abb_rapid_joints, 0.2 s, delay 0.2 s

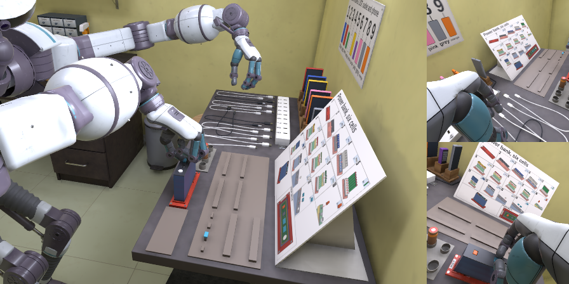R joints 142 35 -98 125 62 -88 100, 669 -12 98, 2 2 -100, 99 -14 2, 0, tips 24 44 133, 27 70 136, 9 56 79. L joints 123 71 -71 86 114 -74 -12, 758 445 170, -17 -26 -95, -84 54 0, 30, tips 21 -32 153, 30 -83 155, 6 -83 154. Torso joints 272. Base. Camera 855 -712 578, -14 86 -50, 98 18 4
T_ROB_R: MoveAbsJ [141.5,35.4,-98.1,125.3,62.3,-88.0,100.1], vmax, fine, tool0;
T_ROB_R: g_MoveTo 0.0;
T_ROB_R: Set_thumb [23.8,44.3,133.2];
T_ROB_R: Set_index [27.2,69.9,135.7];
T_ROB_R: Set_middle [8.8,55.6,79.0];
T_ROB_L: MoveAbsJ [123.1,71.2,-71.1,86.4,113.5,-74.2,-12.0], vmax, fine, tool0;
T_ROB_L: g_MoveTo 30.5;
T_ROB_L: Set_thumb [21.3,-32.5,153.1];
T_ROB_L: Set_index [29.6,-83.2,154.9];
T_ROB_L: Set_middle [5.9,-83.4,154.3];
Set_torso [271.6];
Set_base [0.0,0.0,0.0];

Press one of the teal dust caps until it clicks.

T_ROB_R: g_MoveTo 2.9;
T_ROB_R: Set_thumb [23.8,42.0,133.2];
T_ROB_R: Set_index [26.2,74.6,135.6];
T_ROB_R: Set_middle [8.8,54.7,91.1];
T_ROB_L: g_MoveTo 30.4;
T_ROB_L: Set_thumb [21.7,-33.2,153.6];
T_ROB_L: Set_index [29.6,-83.4,155.0];
T_ROB_L: Set_middle [5.8,-83.8,155.0];
Set_base [0.0,0.1,0.0];
